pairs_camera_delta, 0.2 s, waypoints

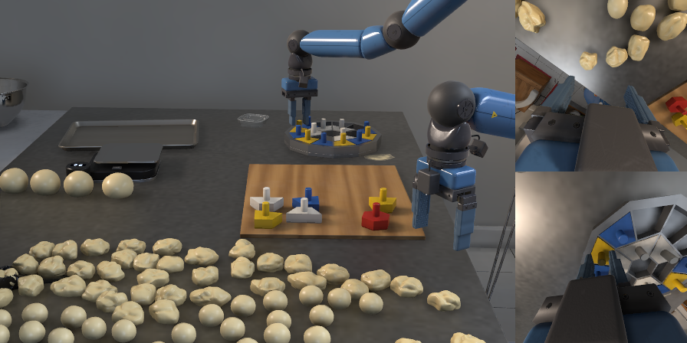R 120 -149 2201, 0 95 33, 97 -8 24, 30. L 312 102 1295, 0 94 33, -47 -29 83, 94. Base. Camera 644, 0 -94 -33

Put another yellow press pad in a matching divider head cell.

R: position x=+4 y=-18 z=-21 rotation rx=+0.0 ry=-1.4 rz=-0.5 | L: position x=+0 y=+0 z=+0 | base forward=+0 left=+0 turn_left=+0.0
